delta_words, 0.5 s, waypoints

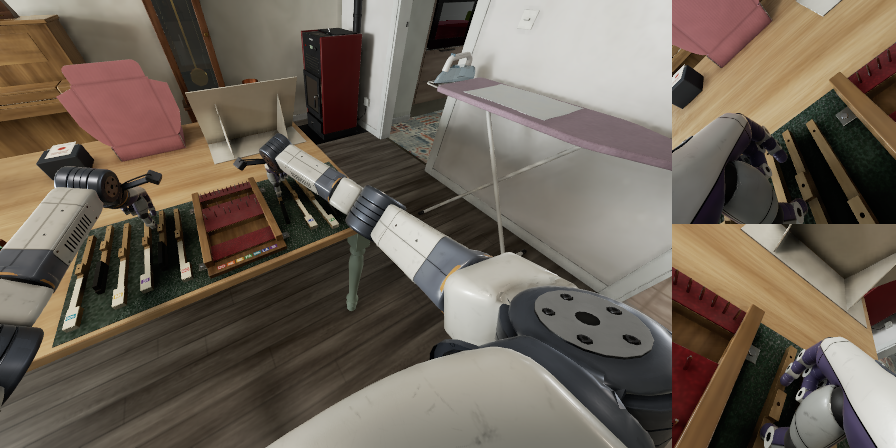R -208 507 660, -1 100 1, -36 -1 93, 27, tips 15 17 124, 16 76 125, 7 43 75, -10 40 66, -22 39 60. L -528 477 481, -1 100 1, 47 1 -88, 27, tips 15 -18 124, 15 -76 125, 6 -43 75, -10 -40 66, -22 -39 60. Base. Camera 1300, 0 72 69, 100 0 0

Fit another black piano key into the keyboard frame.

R down 4 tipaway 0 close 14t500512500i500489500m500500500r500500500l500500500 L open 1t500500500i500500500m500500500r500500499l501500499 B500500500
